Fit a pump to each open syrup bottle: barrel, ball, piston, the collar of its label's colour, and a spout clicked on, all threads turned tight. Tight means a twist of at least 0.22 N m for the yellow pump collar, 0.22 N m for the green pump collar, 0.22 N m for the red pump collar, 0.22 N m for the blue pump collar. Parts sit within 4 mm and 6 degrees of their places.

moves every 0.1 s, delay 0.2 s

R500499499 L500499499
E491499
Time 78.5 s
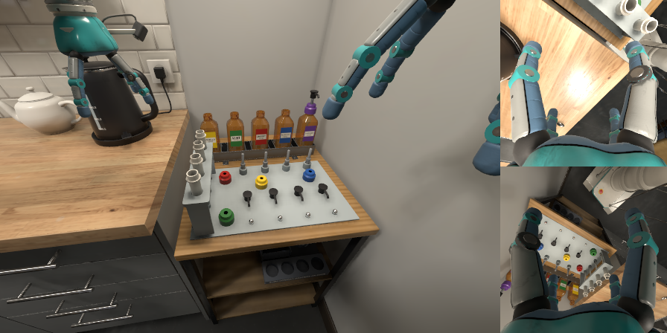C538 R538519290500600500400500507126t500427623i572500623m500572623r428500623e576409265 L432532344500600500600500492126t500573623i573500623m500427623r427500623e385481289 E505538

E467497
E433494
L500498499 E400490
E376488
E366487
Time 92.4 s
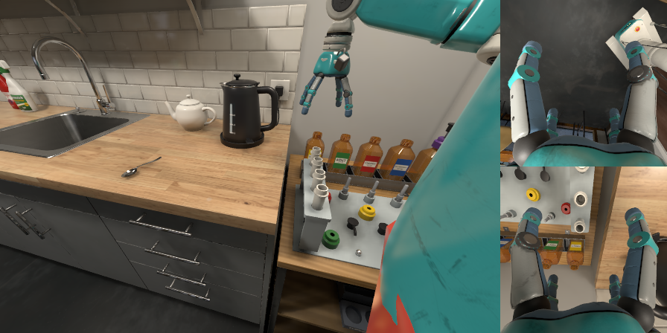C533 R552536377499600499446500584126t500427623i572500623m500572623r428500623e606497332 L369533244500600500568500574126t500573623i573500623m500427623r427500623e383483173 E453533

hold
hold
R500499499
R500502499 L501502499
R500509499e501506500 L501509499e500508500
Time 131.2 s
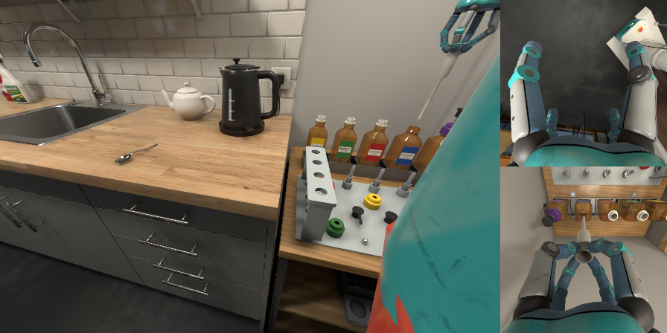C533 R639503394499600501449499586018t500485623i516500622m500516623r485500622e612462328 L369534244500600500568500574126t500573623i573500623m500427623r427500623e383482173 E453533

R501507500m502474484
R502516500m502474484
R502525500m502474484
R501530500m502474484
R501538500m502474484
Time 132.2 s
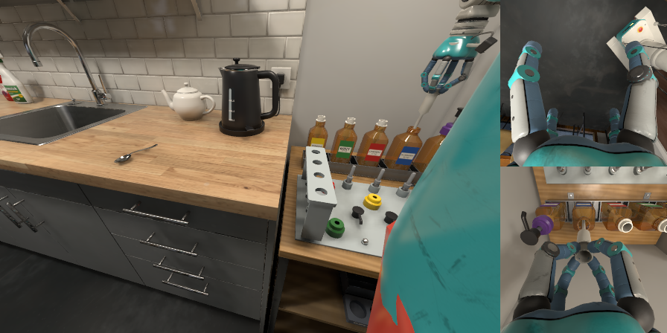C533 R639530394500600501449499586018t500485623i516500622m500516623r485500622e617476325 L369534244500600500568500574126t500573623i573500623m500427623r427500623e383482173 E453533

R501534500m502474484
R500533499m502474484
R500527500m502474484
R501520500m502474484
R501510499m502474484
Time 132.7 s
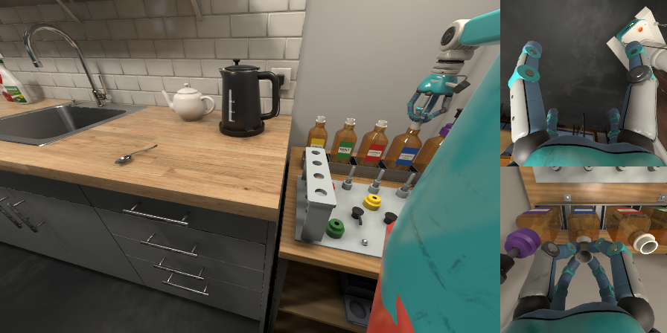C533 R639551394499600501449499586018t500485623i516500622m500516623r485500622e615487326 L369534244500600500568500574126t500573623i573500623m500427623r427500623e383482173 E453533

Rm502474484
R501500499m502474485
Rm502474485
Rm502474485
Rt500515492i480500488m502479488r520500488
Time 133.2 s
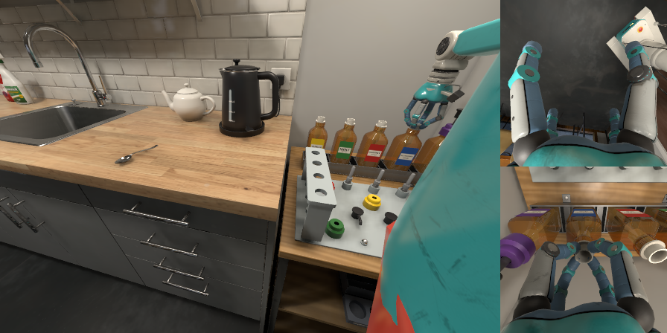C533 R639555395499600501449499586018t500485623i516500622m500516623r485500622e613491327 L369534244500600500568500574126t500573623i573500623m500427623r427500623e383482174 E453533

Rt500506497i492500496m501491496r508500496
Rt500499500i501500500m500501500r499500500
Rt500498500i502500500m500502500r498500500
Rt500497500i503500500m500503500r497500500
Rt500496500i503500500m500504500r496500500
Rt500494500i506500500m500507500r494500500
Ri504500500m500505500
hold
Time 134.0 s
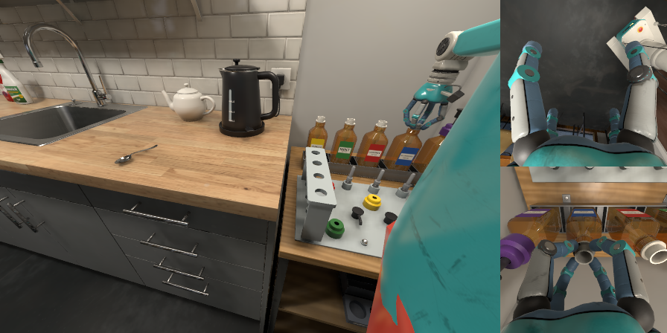C533 R639556394500600501449499586027t500480623i520500623m500520624r480500623e613491327 L369534244500600500568500574126t500573623i573500623m500427623r427500623e383482173 E453533

R500499500
R500498500
R500490499
R498482497m500499499
R491483490500500501500t500501500e519493481
R483490481t500502500i498500500m500498500r502500500e527496471
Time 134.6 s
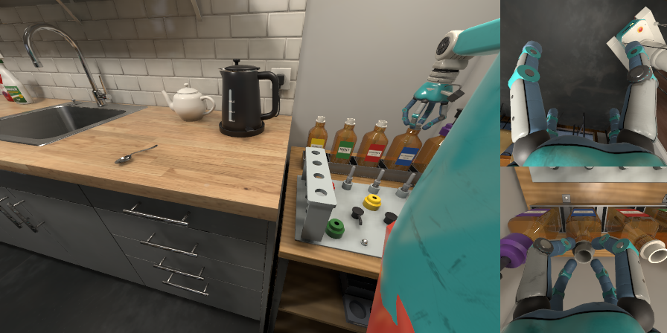C533 R639554394500600501449499586035t500476623i524500623m500524624r476500623e614490327 L369534244500600500568500574126t500573623i573500623m500427623r427500623e383482173 E453533

R477496473t500505498i494500498m500493498r506500498e529498465
R472500467499500500500t500502500i499500500m500498500r502500500
R468504464t500504498i495500498m500494498r506500498
R465510461t500500501i500500501m500501501r500500501
R465515461t500503499i495500498m500495498r505500498
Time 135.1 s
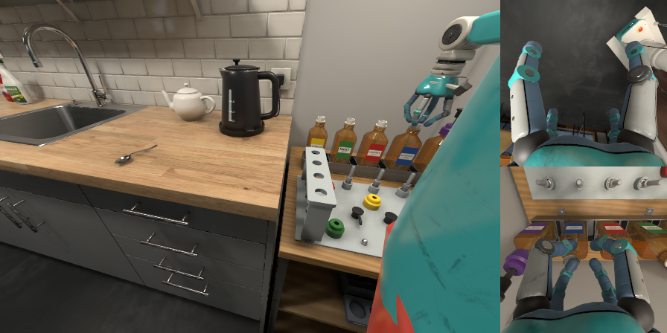C533 R630549384500600501449499586027t500480622i520500622m500520622r480500622e627487312 L369534244500600500568500574126t500573623i573500623m500427623r427500623e383482174 E453533

R466520462t500499501i501500501m500502501r498500501
R467523463499500501500r498500501
R468525464t500498501i503500502
R469526464
R469526465
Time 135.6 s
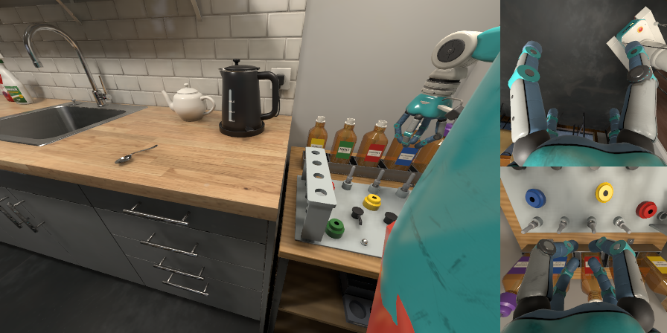C533 R612558364500600501449499586025t500480623i519500622m500519622r481500622e634491296 L369534244500600500568500574126t500573623i573500623m500427623r427500623e383482174 E453533

R469525465
R469525464
R469525464
R469525465
R469526465499500500500
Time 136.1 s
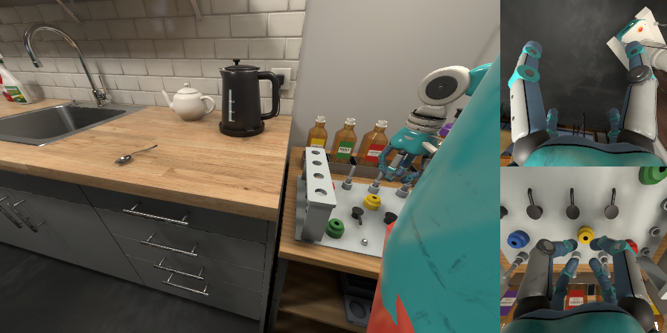C533 R595573345500600501449499586027t500479623i521500623m500520623r479500623e635498288 L369534244500600500568500574126t500573623i573500623m500427623r427500623e383482173 E453533

R470526466
R471527467
R474528470
R482525478
R490519488
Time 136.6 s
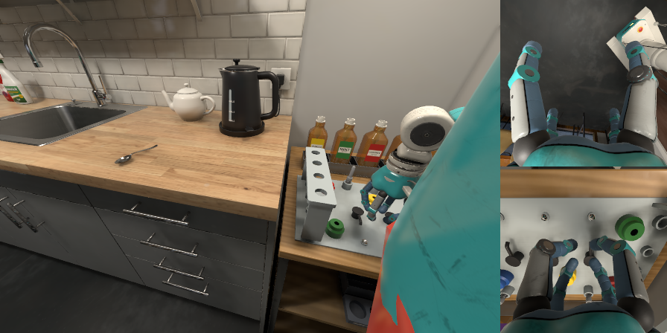C533 R578588326500600500450500586027t500479623i521500623m500520623r479500623e631511283 L369534244500600500568500574126t500573623i573500623m500427623r427500623e383482173 E453533

R496511495
hold
hold
hold
R503505502t500502499i497500499m500498499r503500499
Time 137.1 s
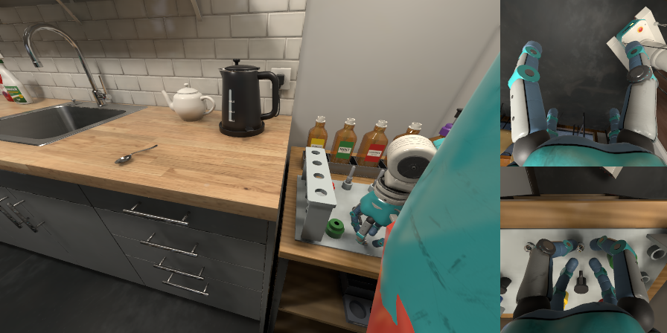C533 R572597320500600500450500586027t500479623i521500623m500520623r479500623e627518280 L369534244500600500568500574126t500573623i573500623m500427623r427500623e383482173 E453533

R505511502501499500500t500505498i492500497m500493497r508500497
R504513501t500502499i497500499m500498499r502500499
R502511500t500504499i494500498m500494498r505500498
R501506500t500504499i494500498m500494498r506500498
hold
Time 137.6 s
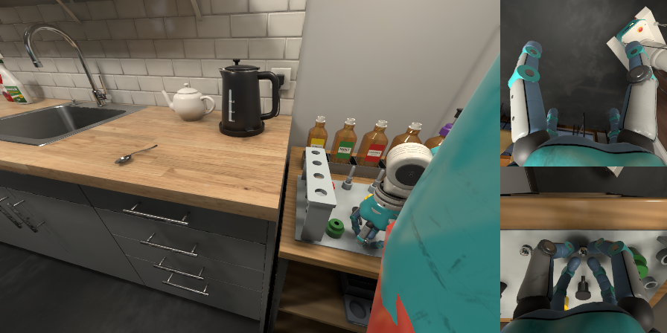C533 R574601321500600501449499586020t500483622i516500622m500516621r484500621e627519280 L369534244500600500568500574126t500573623i573500623m500427623r427500623e383482173 E453533

Rt500496502i505500502m500505503r495500503
Rt500499502i505500503m500506503r494500503
Rt500501502m500506503
Ri502500501
Rt500505500
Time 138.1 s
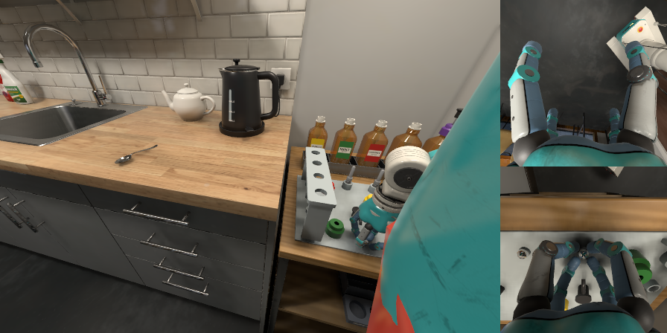C533 R574602321500600501449499586020t500483623i516500623m500517622r483500623e626520280 L369534244500600500568500574126t500573623i573500623m500427623r427500623e383482173 E453533

Rt500505500
Rt500505500
Rt500501499i498500499m500498499r502500499
Rt500504497i493500497m500493497r507500497
Rt500506496i490500496m500490496r510500496
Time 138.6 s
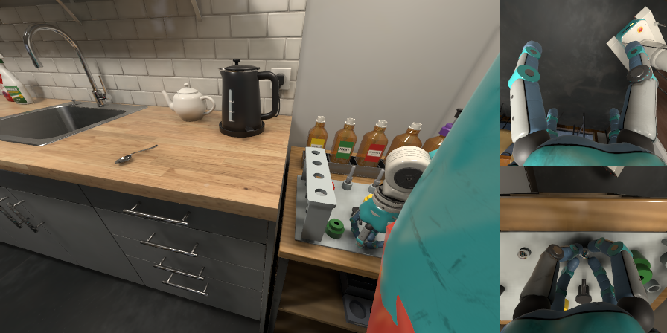C533 R574602320500600501449499586016t500489624i517500623m500518623r482500623e626520280 L369534244500600500568500574126t500573623i573500623m500427623r427500623e383482174 E453533

hold
hold
hold
R500498500m500494497
R500489500
R500480503
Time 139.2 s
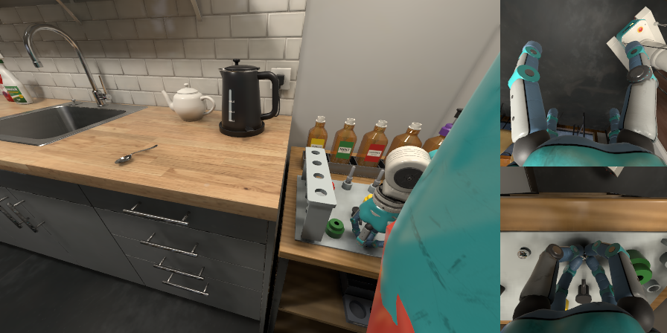C533 R574602321500600501449499586010t500491622i511500621m500514621r488500621e626520280 L369534244500600500568500574126t500573623i573500623m500427623r427500623e383482174 E453533

R500473516
R499469530
R497470540500500499500
R497472544
R498473546
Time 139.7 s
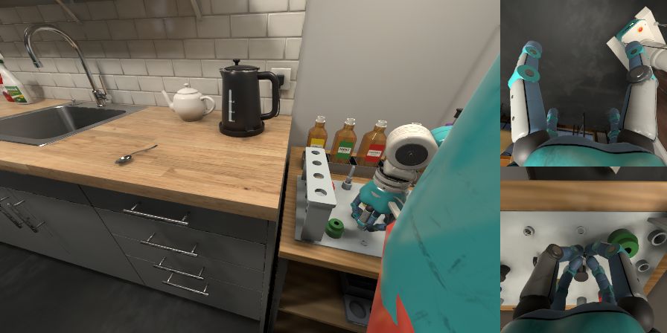C533 R574592327500600501449499586010t500491622i511500621m500514621r488500621e628515286 L369534244500600500568500574126t500573623i573500623m500427623r427500623e383482174 E453533

R498473546
R497473546
R497474545
R497473546
R498473546
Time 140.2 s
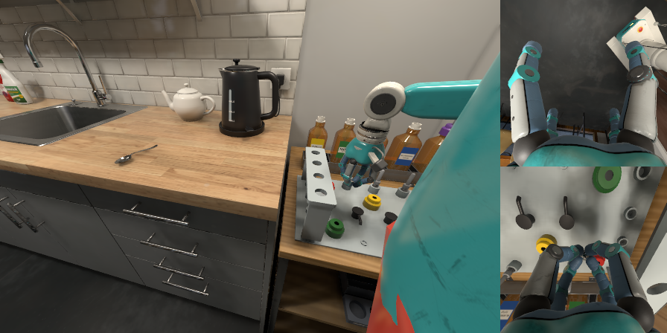C533 R572578352500600501449500586010t500491622i511500621m500514621r488500621e624511303 L369534244500600500568500574126t500573623i573500623m500427623r427500623e383482173 E453533

R498473546
R498473545
R497473545501500500500
R498473546
R498473546
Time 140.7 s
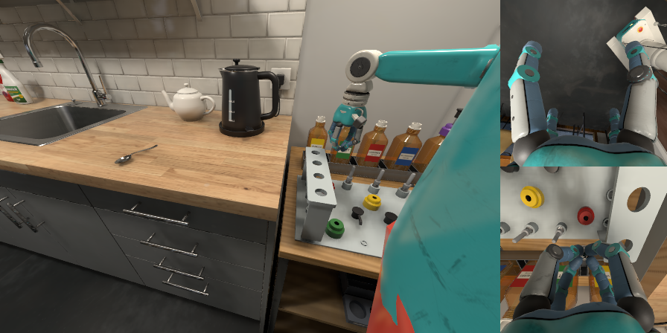C533 R570564377500600500449500586010t500491622i511500621m500514621r488500621e615505320 L369534244500600500568500574126t500573623i573500623m500427623r427500623e383482173 E453533

R498473546
R498473546501501499500
R498475544
R497486535
R497499525
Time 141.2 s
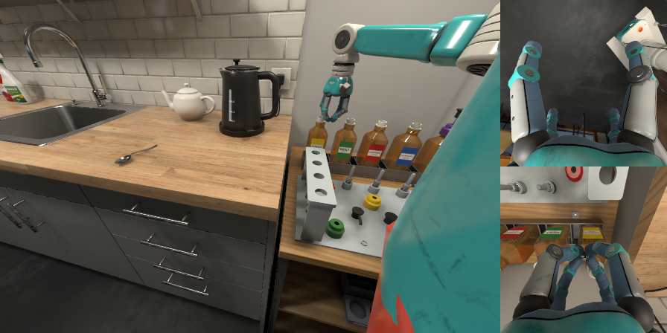C533 R568550401500600500449500586010t500491622i511500621m500514621r488500621e600499336 L369534244500600500568500574126t500573623i573500623m500427623r427500623e383482173 E453533

R496509512
R496513502
R498509498
hold
hold
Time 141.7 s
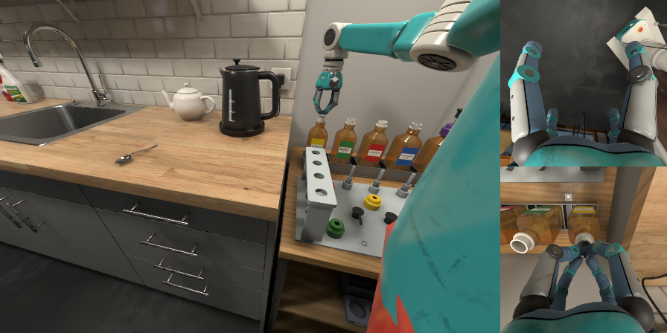C533 R566551413501600500449500586010t500491622i511500621m500514621r488500621e587498343 L369534244500600500568500574126t500573623i573500623m500427623r427500623e383482173 E453533

hold
R500498498
R501499497t500503498i497499498m500495498r503499498
R501499497t500501500i499500500m500498500r501500500
Rt500499500i501500500m500501500r499500500
Rt500498500i502500500m500502500r498500500
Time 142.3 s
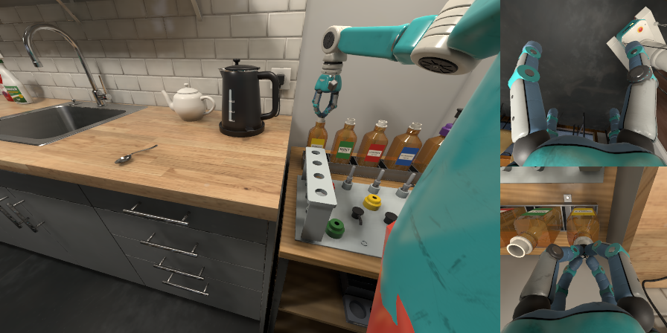C533 R566552412501600501449500586010t500491622i511500621m500514621r488500621e588499342 L369534244500600500568500574126t500573623i573500623m500427623r427500623e383482173 E453533

Rt500497500i504500500m500503500r496500500
Rt500496500i505500500m500504500r495500500
Rt500492500i505500501m500504500r495500501
Rt500493501i504500502m500503501r496500502
Ri504500502r497500502
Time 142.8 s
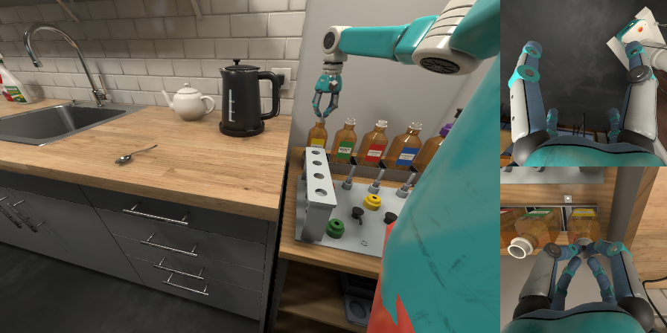C533 R566552412501600501449500586016t500487622i515500621m500517622r485500621e588499342 L369534244500600500568500574126t500573623i573500623m500427623r427500623e383482173 E453533

hold
R501497499t500498501r498500501
R501489498t500499500m500501500
R502482495
R505486480
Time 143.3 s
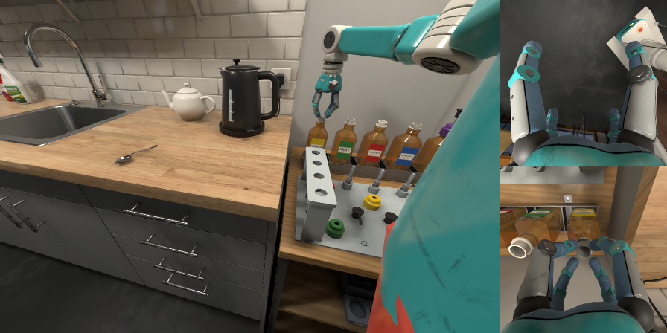C533 R566551411501600501449500586027t500480623i520500623m500520623r480500623e588498342 L369534244500600500568500574126t500573623i573500623m500427623r427500623e383482173 E453533

R510494463
R513500453
R514504450499499501500
R513510450
R513515451
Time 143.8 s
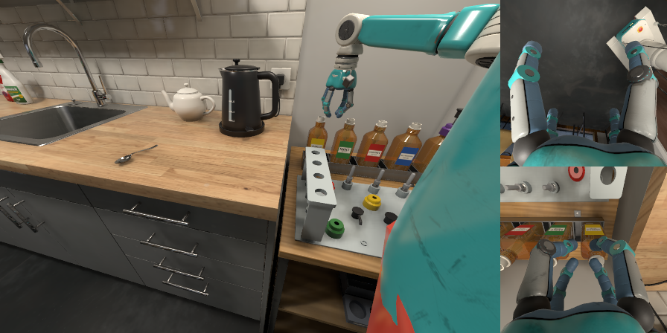C533 R570547396501600502449499586028t500480623i520500623m500521623r480500623e603497334 L369534244500600500568500574126t500573623i573500623m500427623r427500623e383482174 E453533

R513520452
R513524454
R512526455499500500500
R512526456
R512526456499500501500
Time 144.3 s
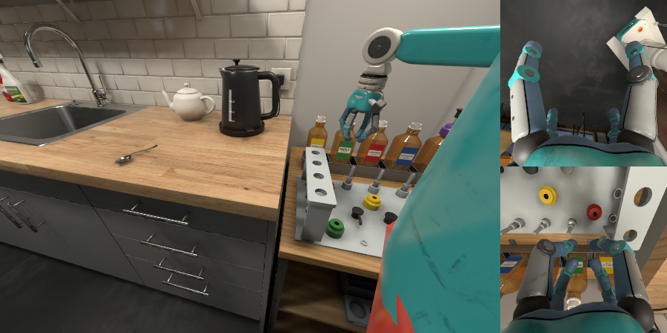C533 R577557370500600501449499586028t500480623i520500623m500521623r480500623e621500315 L369534244500600500568500574126t500573623i573500623m500427623r427500623e383482174 E453533

R512526456
R512526456
R512526456
R512526457
R512527456e506507460
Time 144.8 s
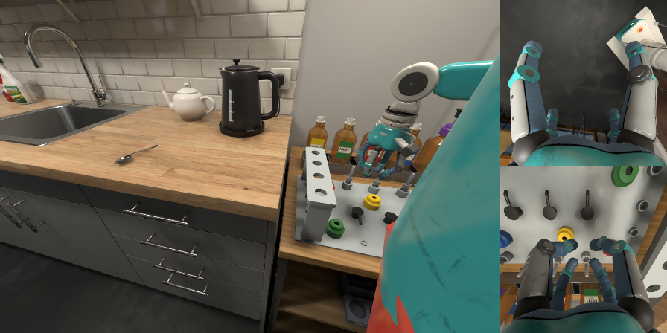C533 R584571347500600501449499586028t500480623i520500623m500521623r480500623e630505295 L369534244500600500568500574126t500573623i573500623m500427623r427500623e383482174 E453533

R512526456
R511526457499500501500
R511528460
R510529464
R507525475
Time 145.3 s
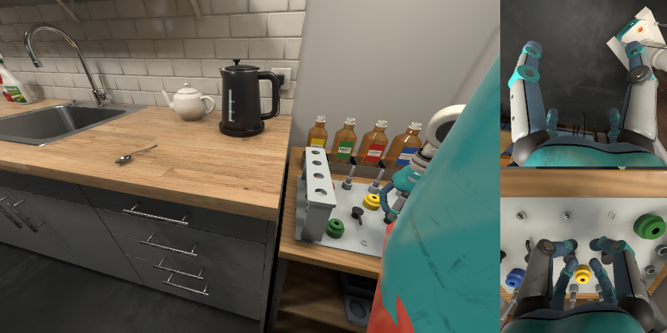C533 R590586324499600500449500586028t500480623i520500623m500521623r480500623e634507274 L369534244500600500568500574126t500573623i573500623m500427623r427500623e383482174 E453533

R504519487
R501510496
hold
R500499500
hold
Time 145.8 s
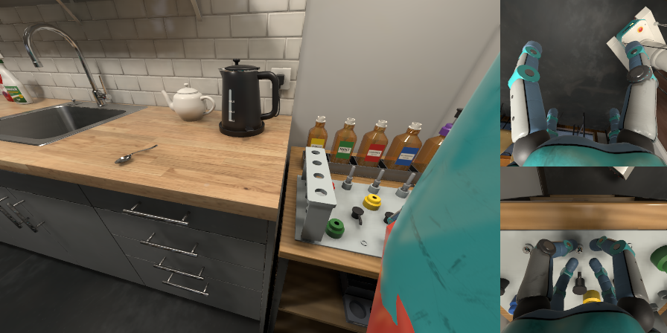C533 R593597314499600500449500586028t500480623i520500623m500521623r480500623e632510264 L369534244500600500568500574126t500573623i573500623m500427623r427500623e383482173 E453533

R501500500r501500500
R504504502501500499500t500504498i495500498m500495498r506500498
R507509503t500501500i499500500m500498500r501500500
R506512502t500503499i496500498m500496499r504500498
R503511501t500505498i492500497m500493497r508500497
R501506500t500499501i502500501m500501501r498500501
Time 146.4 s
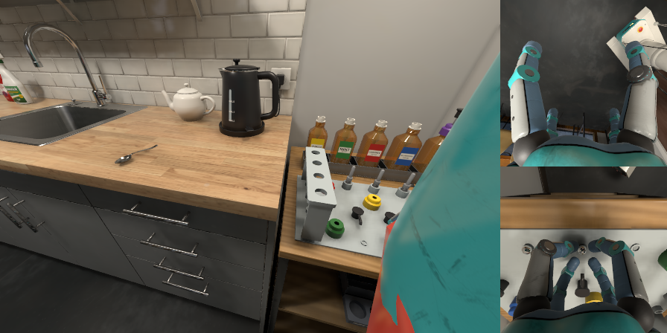C533 R595600315500600501449500586023t500482622i518500622m500518622r482500622e632511264 L369534244500600500568500574126t500573623i573500623m500427623r427500623e383482173 E453533

R500501500500500499500
R500499500i505500502
Rt500503501i498500501m500498501r502500501
Rt500505500i496500500m500496500r505500500
Rt500506500i495500500m500495500
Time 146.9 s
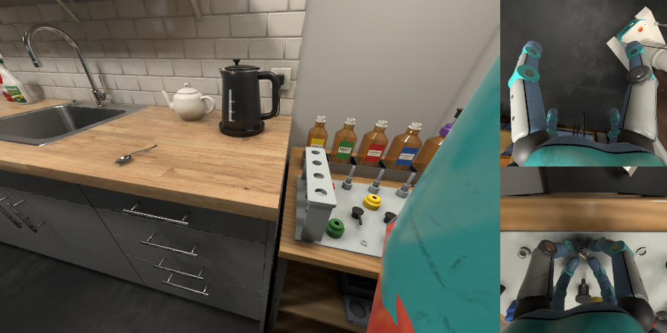C533 R595602315501600500449500586024t500481623i519500623m500519623r481500623e631513265 L369534244500600500568500574126t500573623i573500623m500427623r427500623e383482173 E453533

Rt500506500i495500500m500495500r506500500
Rt500506500i495500500m500495500r505500500
Rt500506500i495500500m500495500r505500500
Rt500502499i498500499m500499499r502500499
Rt500505497i494500497m500493497r507500497
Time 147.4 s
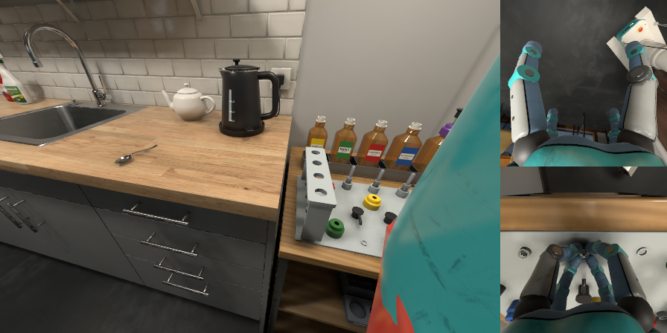C533 R595602315501600500449500586011t500489624i513500624m500513624r488500624e631513265 L369534244500600500568500574126t500573623i573500623m500427623r427500623e383482174 E453533

Rt500508494i489500493m500488493r512500493
Rt500508495i490500494r511500494
R500498500m500489494
R500490500m500490495
R500480502i491500496
R500472514
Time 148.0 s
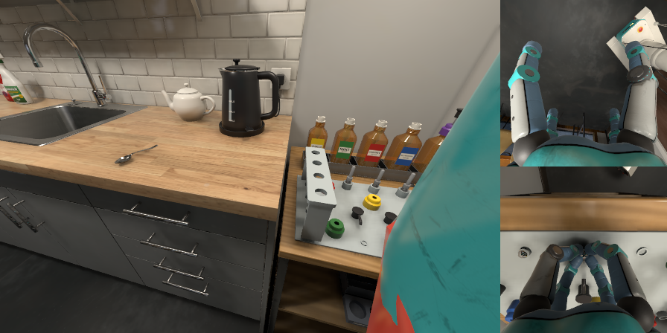C533 R595602315501600501449500586009t500490623i512500623m500512623r489500623e631512265 L369534244500600500568500574126t500573623i573500623m500427623r427500623e383482174 E453533

R500469529
R499470540
R499472544
R499473545
R499474545
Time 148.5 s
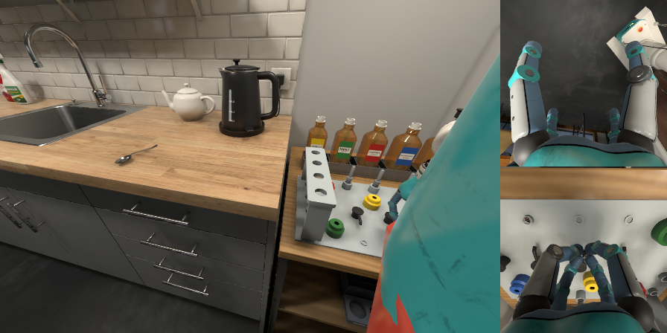C533 R595589326501600501449500586009t500490623i512500623m500512623r489500623e634507273 L369534244500600500568500574126t500573623i573500623m500427623r427500623e383482173 E453533

R499474546
R499473545
R499473545
R499473545
R500473545501500499500
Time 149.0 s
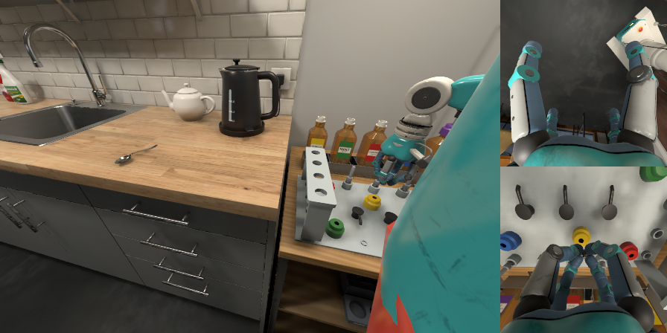C533 R594575351500600500449500586009t500490623i512500623m500512623r489500623e632503292 L369534244500600500568500574126t500573623i573500623m500427623r427500623e383482173 E453533

R500473545
R499474545
R499473545
R500473545
R500473545
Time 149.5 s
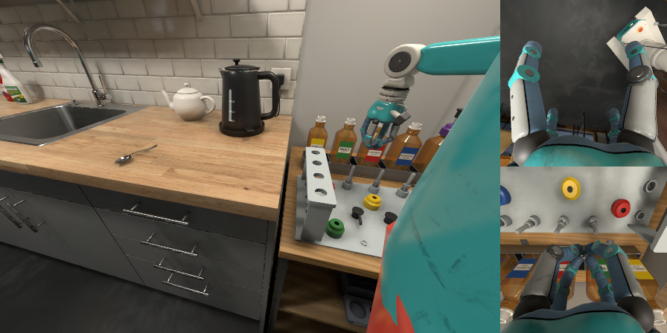C533 R593561375501600501449500586009t500490623i512500623m500512623r489500623e625499311 L369534244500600500568500574126t500573623i573500623m500427623r427500623e383482173 E453533

R500473545501500500500
R500475544
R499487536
R497499527
R496508513
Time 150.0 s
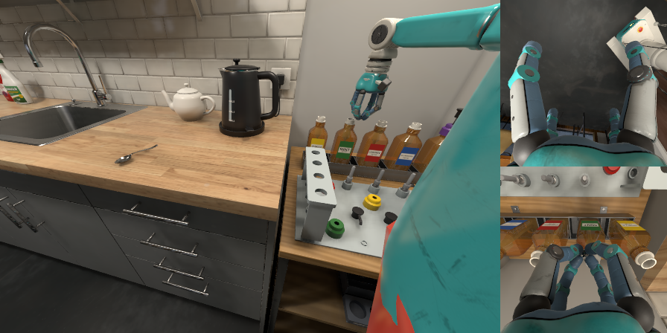C533 R593548399500600500449500586009t500490623i512500623m500512623r489500623e611493329 L369534244500600500568500574126t500573623i573500623m500427623r427500623e383482173 E453533

R495512503
R497509498
hold
hold
hold
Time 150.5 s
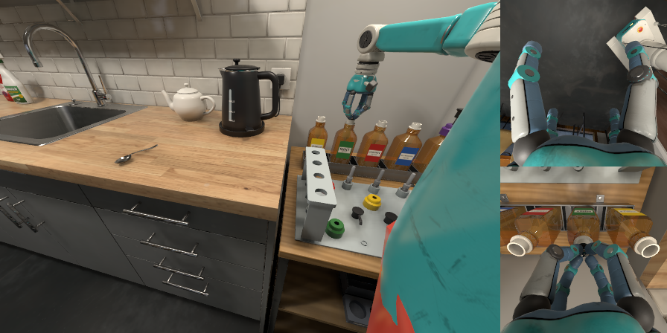C533 R590551406501600501449500586009t500490623i512500623m500512623r489500623e603495335 L369534244500600500568500574126t500573623i573500623m500427623r427500623e383482173 E453533

Rt500503499i495500498m500494498r505500498
Rt500499500i499500500m500499500r501500500
Rt500498500i501500500m500501500r498500500
Rt500497500i503500500m500503500r497500500
Rt500497499i504500499m500504499r496500499
Rt500492500i508500500m500508500r492500500
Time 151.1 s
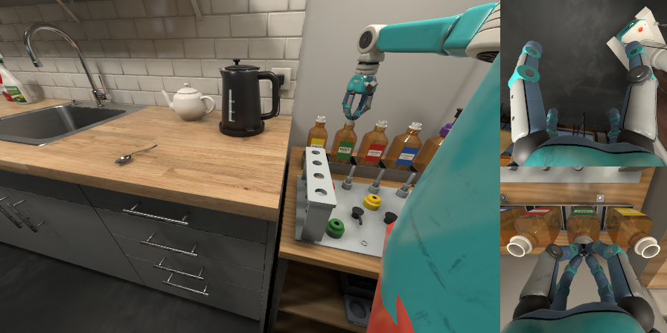C533 R590551406501600501449500586013t500488623i513500623m500514624r487500624e603495335 L369534244500600500568500574126t500573623i573500623m500427623r427500623e383482173 E453533

Ri506500500m500506500r493500500
hold
Ri502500500
hold
R501493499
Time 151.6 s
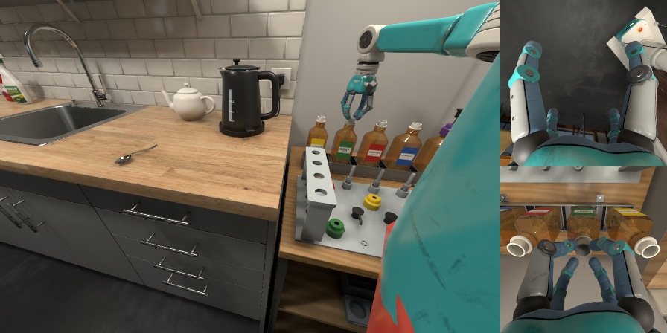C533 R590551406501600501449500586027t500480623i520500623m500520623r480500623e603495335 L369534244500600500568500574126t500573623i573500623m500427623r427500623e383482173 E453533

R501484497
R503483485e516496489
R507491467e530504474
R511500453e538507463
R513505447499500501500e538507458
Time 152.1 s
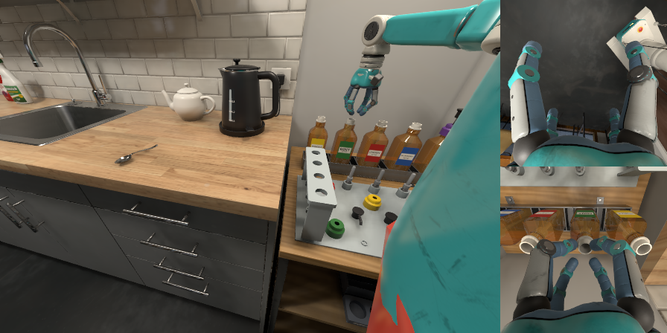C533 R591546402501600501449500586028t500479623i521500623m500521623r479500623e607493333 L369534244500600500568500574126t500573623i573500623m500427623r427500623e383482173 E453533

R512510446
R512516447
R512521449
R512525451
R512528452
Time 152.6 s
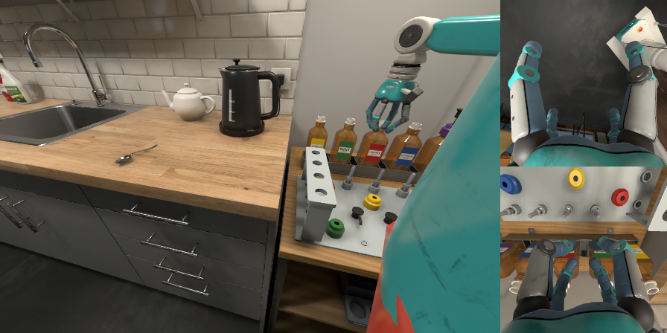C533 R598551374501600501449499586028t500479623i521500623m500521623r479500623e625498310 L369534244500600500568500574126t500573623i573500623m500427623r427500623e383482173 E453533

R511529453499500501500
R511529453
R511529453
R511529452
R511528453
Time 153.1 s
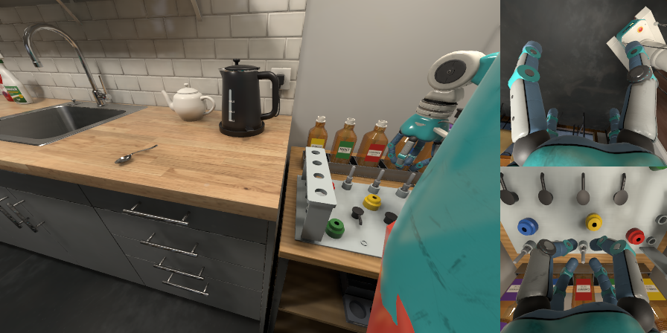C533 R604567349500600501449500586028t500479623i521500623m500521623r479500623e633504286 L369534244500600500568500574126t500573623i573500623m500427623r427500623e383482173 E453533

R511528453e497509453
R511528453500500501500e490515449
R510529454e488512452
R510531457e489506460
R509530464e490504470
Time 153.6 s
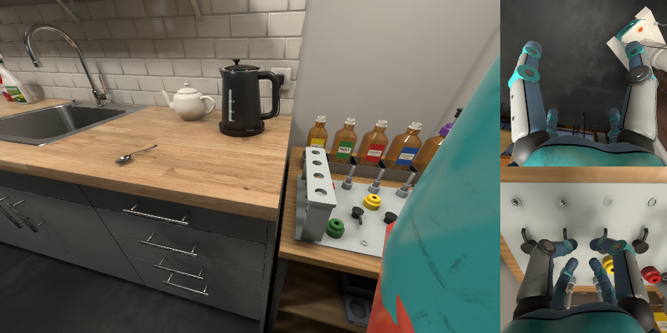C533 R610583323500600501449499586028t500479623i521500623m500521623r479500623e633509260 L369534244500600500568500574126t500573623i573500623m500427623r427500623e383482174 E453533

R506526476
R503518488
R501509496
hold
hold
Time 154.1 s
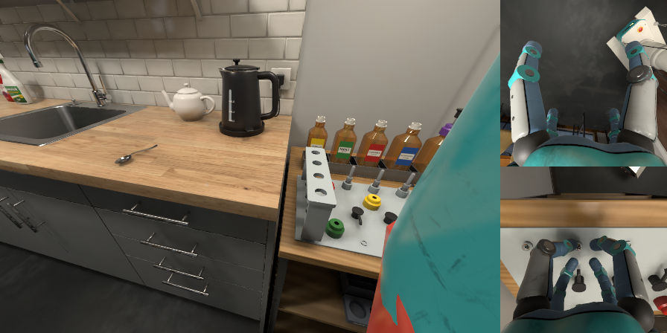C533 R614596309500600500449499586028t500479623i521500623m500521623r479500623e628512246 L369534244500600500568500574126t500573623i573500623m500427623r427500623e383482174 E453533

R504504501t500501500i499500500m500499500r501500500
R508510502500500499500
R507512501
R503510501
R500506500
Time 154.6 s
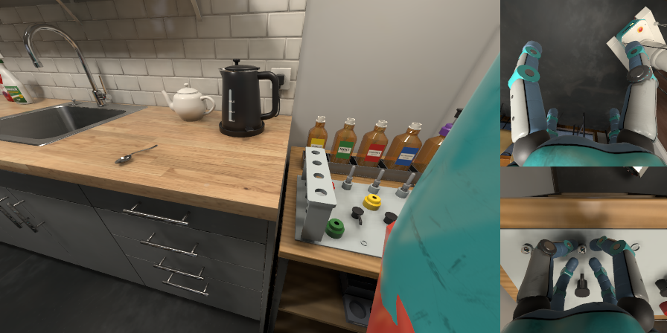C533 R616600310501600500449500586027t500480623i520500623m500520623r480500623e627513247 L369534244500600500568500574126t500573623i573500623m500427623r427500623e383482173 E453533

hold
hold
Rt500505500i496500500m500495500r505500500
Ri495500500m500494500
Rt500506500r506500500
Rt500506500i495500500m500494500r506500500
